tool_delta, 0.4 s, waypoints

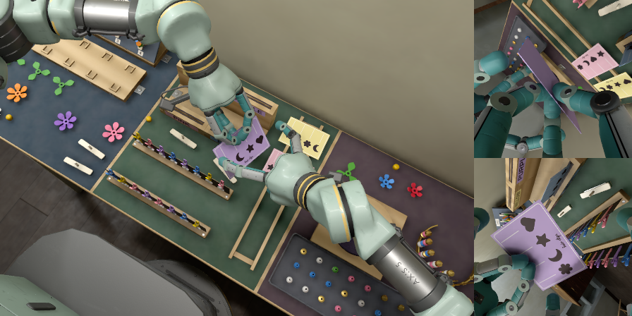R 65 683 256, -44 69 58, -52 33 -79, 136, tips 0 -76 147, 66 38 147, -66 38 146. L 19 664 299, 39 80 -45, -53 59 61, 0, tips 0 8 146, 6 -5 146, -6 -4 146. Base. Camera 897, 3 93 36, 100 -3 0

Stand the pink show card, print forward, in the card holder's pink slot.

R537478505502535543499t500500500i500500500m501500500 L469519486483511540500t500491496i490507493m509506494 B500500500
